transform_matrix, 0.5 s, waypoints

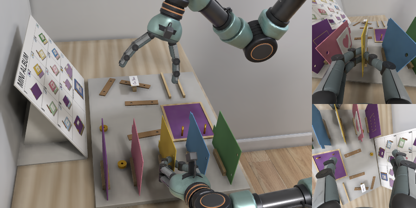R 511 -237 1046, 37 22 -90, 93 -16 34, 126, tips 0 -75 146, 12 74 147, -12 74 147. L 486 -26 899, 10 -94 -34, -99 -7 -11, 0, tips 0 7 146, 12 -9 147, -12 -8 147. Base. Camera 669 601 1554, -17 -79 -59, -98 19 3
right matrix: 0.068 0.925 0.373 0.511 0.963 -0.158 0.218 -0.237 0.261 0.344 -0.902 1.046; gripper: 0.126; thumb: 0.000 -0.075 0.146; index: 0.012 0.074 0.147; middle: -0.012 0.074 0.147
left matrix: -0.080 -0.991 0.103 0.486 -0.347 -0.070 -0.935 -0.026 0.934 -0.111 -0.339 0.899; gripper: 0.000; thumb: 0.000 0.007 0.146; index: 0.012 -0.009 0.147; middle: -0.012 -0.008 0.147
base: 0.000 0.000 0.000

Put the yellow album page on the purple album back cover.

right matrix: 0.107 0.940 0.324 0.497 0.942 -0.200 0.270 -0.162 0.319 0.276 -0.907 1.030
left matrix: 0.228 -0.973 -0.026 0.489 -0.341 -0.055 -0.939 -0.032 0.912 0.223 -0.344 0.952; thumb: 0.000 -0.016 0.132; index: 0.012 0.008 0.138; middle: -0.012 0.008 0.139
